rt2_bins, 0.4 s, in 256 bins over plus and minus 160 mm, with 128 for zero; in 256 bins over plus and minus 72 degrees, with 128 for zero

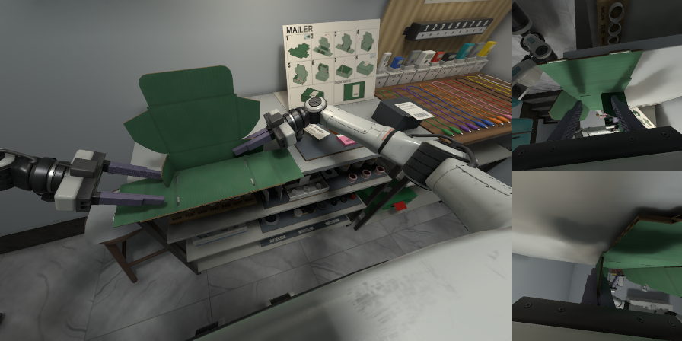R 546 -94 39, 1 94 -34, -100 1 1, 3. L 471 127 38, -1 -84 -54, 100 -1 0, 70. Base. Head -18 49. Camera 144 -24 408, 62 -20 -76, -31 -95 0

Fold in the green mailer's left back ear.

0 128 128 128 128 128 128 254 129 94 128 128 128 128 116 128 128 128 128 128
